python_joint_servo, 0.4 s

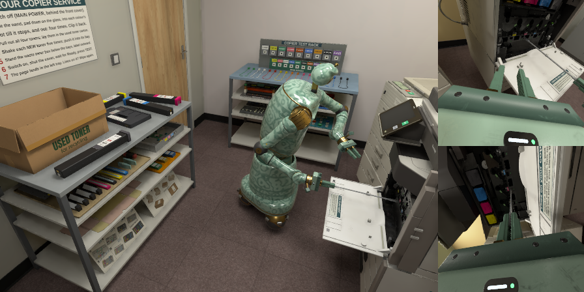R joints -24 3 6 115 -14 25 -82, 418 -285 600, 100 1 0, 0 0 -100, 3. L joints 80 35 -103 124 -5 -66 -75, 529 -9 675, 73 -59 -35, -63 -78 0, 28. Torso joints 94. Base. Camera 330 -1739 1629, -36 79 -50, 91 41 0
right.servo_j([-0.410, 0.054, 0.113, 2.003, -0.246, 0.441, -1.435])
right.gripper.move(0.003)
left.servo_j([1.401, 0.606, -1.806, 2.162, -0.082, -1.143, -1.301])
left.gripper.move(0.028)
torso.move(0.094)
base.move(0.000, 0.000, 0.000)

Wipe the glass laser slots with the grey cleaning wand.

right.servo_j([-0.385, 0.056, 0.110, 1.993, -0.244, 0.424, -1.429])
right.gripper.move(0.000)
base.move(0.000, 0.000, 0.001)
